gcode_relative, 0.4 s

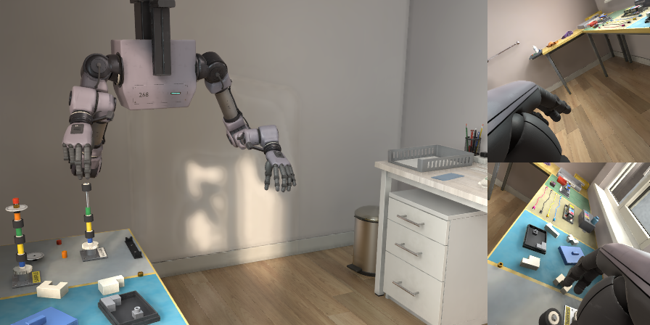R 509 -351 1013, 4 -1 -100, 95 -29 5, 63, tips 15 9 125, 24 87 126, 5 87 125, -11 40 66, -27 37 59. L 402 307 861, 21 -17 -96, -97 4 -22, 96, tips 15 12 123, 26 -105 124, 5 -106 125, -16 -106 122, -40 -102 103. Base. Camera 2037 -574 1379, -88 41 -22, 42 91 0

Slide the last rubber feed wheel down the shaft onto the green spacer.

T1 G91 G1 X1.4 Y0.4 Z-4.0 A0.2 B-0.1 C-7.7 S32.3
T1 M100 (thumb) 0.0 11.7 0.1
T1 M100 (index) -1.2 -13.9 0.2
T1 M100 (middle) 0.0 -14.1 0.1
